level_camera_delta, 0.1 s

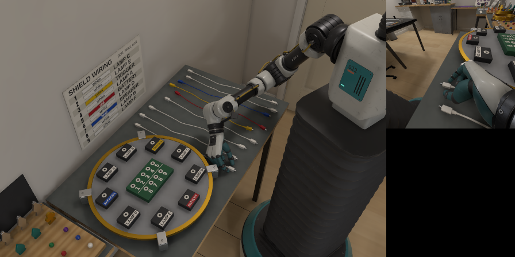R 140 1127 872, 53 79 -32, -52 0 -86, 13, tips 15 26 125, 15 67 126, 6 43 74, -10 40 66, -22 39 60. Base. Camera 1142, 0 72 69, 100 0 0

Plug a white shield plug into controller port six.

R499500498500500500499t499503500i500497500m500502501r500500500l501500501 B500500500
